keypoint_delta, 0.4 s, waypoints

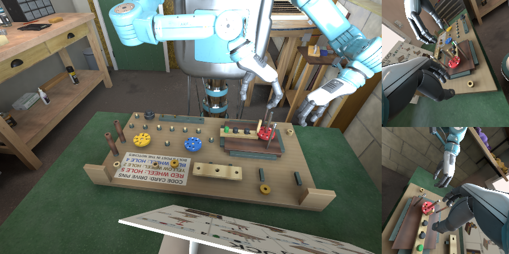R 189 325 483, 0 100 -1, 87 -1 -50, 63, tips 15 8 125, 24 86 125, 6 86 125. L 359 392 464, -3 100 -1, 94 3 34, 28, tips 15 -25 124, 24 -68 125, 6 -68 125. Base. Camera 1306, -2 66 75, 100 3 0

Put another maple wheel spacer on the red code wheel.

R400514516496499506500501496t500500500i500500500m500500500 L489552534494501506493497486t500500500i500500500m500500500 B500500500
